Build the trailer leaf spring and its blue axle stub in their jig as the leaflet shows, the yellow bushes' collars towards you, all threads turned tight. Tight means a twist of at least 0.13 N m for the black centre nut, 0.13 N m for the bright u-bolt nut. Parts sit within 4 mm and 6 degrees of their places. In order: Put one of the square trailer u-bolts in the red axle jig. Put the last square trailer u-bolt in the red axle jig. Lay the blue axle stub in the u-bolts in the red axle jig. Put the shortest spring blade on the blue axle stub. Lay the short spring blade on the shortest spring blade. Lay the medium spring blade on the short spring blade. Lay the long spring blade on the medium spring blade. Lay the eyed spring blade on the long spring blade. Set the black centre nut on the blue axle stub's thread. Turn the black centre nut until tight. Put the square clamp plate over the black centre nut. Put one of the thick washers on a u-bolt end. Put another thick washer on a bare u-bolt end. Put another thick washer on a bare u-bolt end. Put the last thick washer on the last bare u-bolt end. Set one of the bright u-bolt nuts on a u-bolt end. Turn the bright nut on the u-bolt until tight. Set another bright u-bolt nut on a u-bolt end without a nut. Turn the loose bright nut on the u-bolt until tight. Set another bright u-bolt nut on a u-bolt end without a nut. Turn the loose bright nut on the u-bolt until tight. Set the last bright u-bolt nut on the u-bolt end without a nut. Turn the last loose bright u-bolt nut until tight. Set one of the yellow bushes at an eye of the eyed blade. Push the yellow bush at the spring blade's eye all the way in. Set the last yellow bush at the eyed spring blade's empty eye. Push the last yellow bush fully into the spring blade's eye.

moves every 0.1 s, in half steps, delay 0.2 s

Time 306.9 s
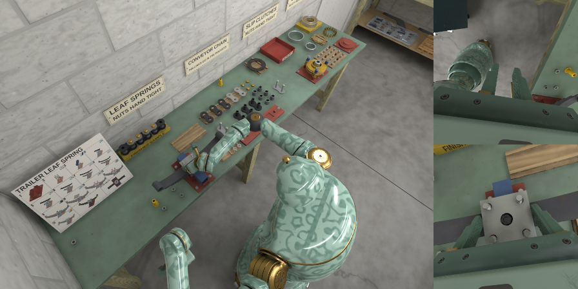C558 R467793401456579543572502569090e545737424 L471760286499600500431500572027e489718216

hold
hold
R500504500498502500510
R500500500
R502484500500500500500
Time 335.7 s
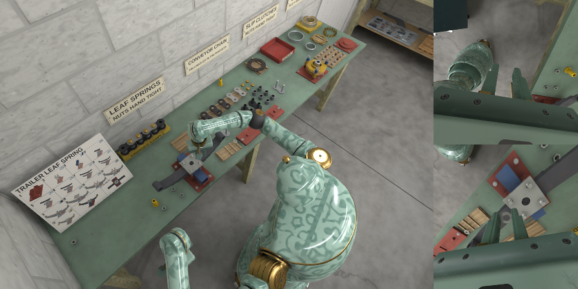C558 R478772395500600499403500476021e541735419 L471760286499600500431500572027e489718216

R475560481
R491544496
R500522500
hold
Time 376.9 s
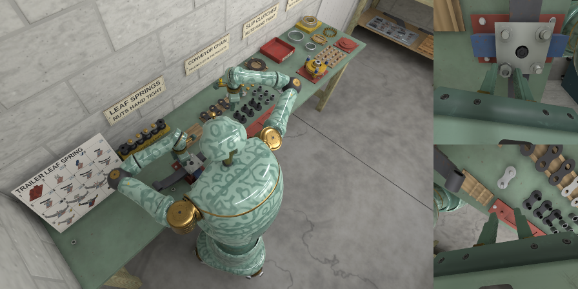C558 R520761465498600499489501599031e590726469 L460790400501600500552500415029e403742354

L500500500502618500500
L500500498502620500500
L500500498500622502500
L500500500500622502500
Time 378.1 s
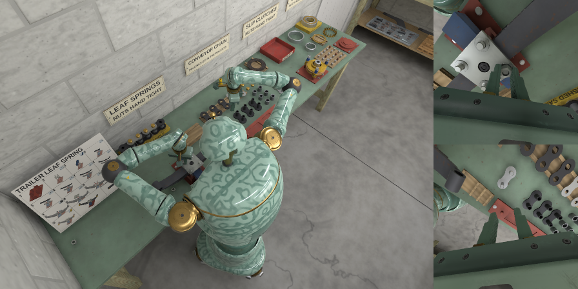C558 R520761465498600499489501599031e590726469 L460791400500600500408500538018e404723353

L502500500500622500500
L502500500500622500500
L502500500500620500500
L502500500500620500500
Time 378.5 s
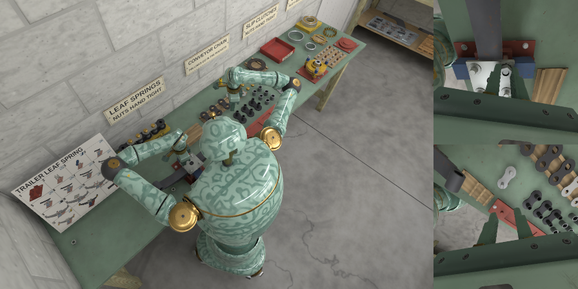C558 R520761465498600499489501599031e590726469 L460791400500600501470499595018e406718353

L502500500498622500500
L502500498498622500500
L502500498500622500500
L502500498500620500500
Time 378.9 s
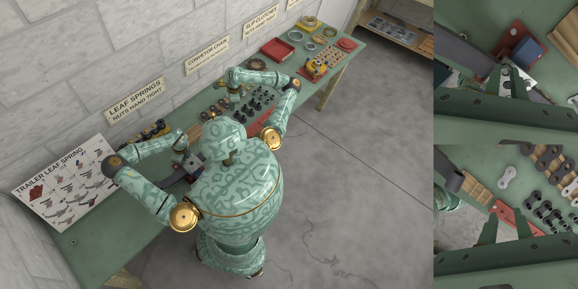C558 R520761465498600499489501599031e590726469 L460791400500600501553500585018e407714354

L502500498498620500500
L502500498498614500500
L502500498500574500500
L502500498500520500511
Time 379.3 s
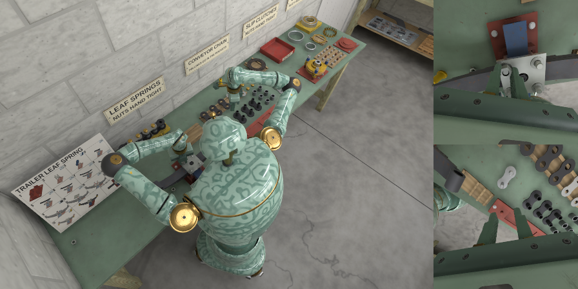C558 R520761465498600499489501599031e590726469 L460791400500600501599500515018e408711354

L502500498500456500500
L500498500500406500500
L500498500500384500500
L500498500500380500500
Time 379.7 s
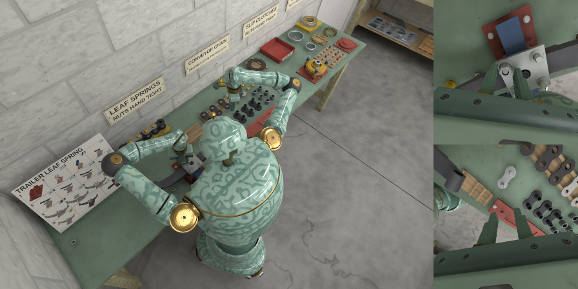C558 R520761465498600499489501599031e590726469 L460791400500600501594500535029e408712354

L500500498500378500500
L500500498500378500500
L500500500502378500500
L502500500502378500500
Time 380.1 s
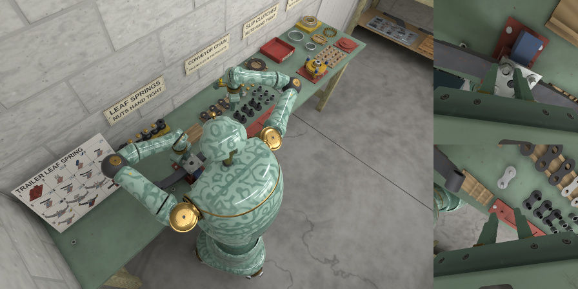C558 R520761465498600499489501599031e590726469 L460791400500600500533500594029e407715354

L500500498500380500500
L500498500500380500500
L500498500500378500500
L502500500500378500500
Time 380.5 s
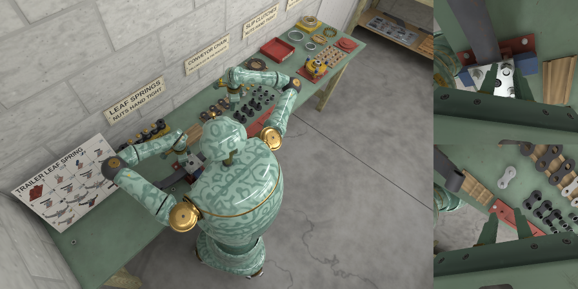C558 R520761465498600499489501599031e590726469 L460791400500600500449500586029e405719354

L500500498500380500500
L500500498502380500500
L502500498500380502500
L502498500500378502500
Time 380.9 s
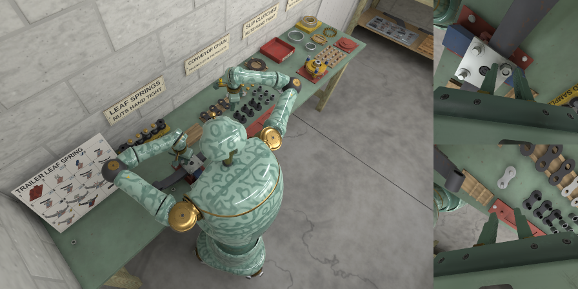C558 R520761465498600499489501599031e590726469 L460791400501600501401501516029e404724353

L502498500500378500500
L500500500502380500500
L500500500500380500500
L500500500500378500500
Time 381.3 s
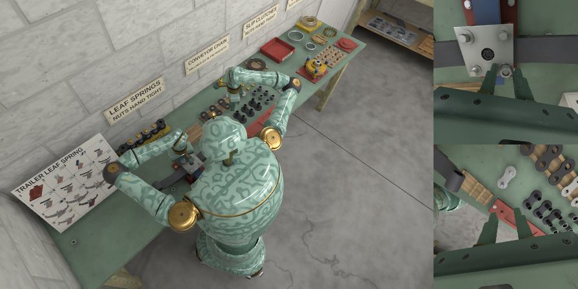C558 R520761465498600499489501599031e590726469 L460791400500600501424501435029e403730353

L500500500500378500500
L502500498500380500500
L502500498500380500500
L502500500500388500500
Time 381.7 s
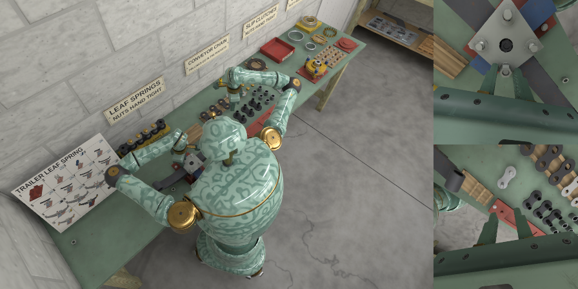C558 R520761465498600499489501599031e590726469 L460791400501600501501501400029e403737353

L500498500500428500500
L500498500500472500500
hold
hold
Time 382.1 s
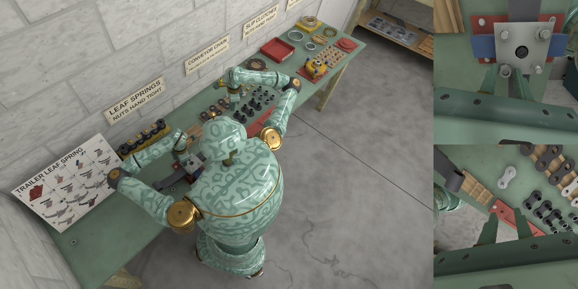C558 R520761465498600499489501599031e590726469 L460791400501600501553500415029e403741353

L500500498500548500471
L500500498500598500500
L500500498500620500500
L502500498500622500500
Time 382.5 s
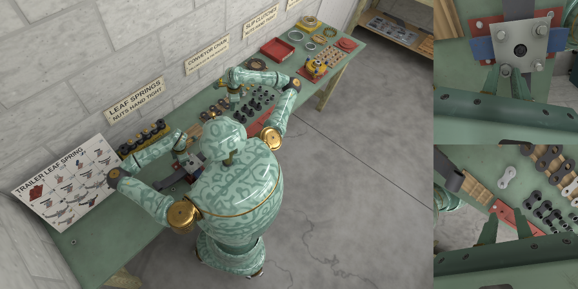C558 R520761465498600499489501599031e590726469 L460791400501600501522501402018e403738353

L502500498500620500500
L500500498500622500500
L500500498500622500500
L500500498500622500500
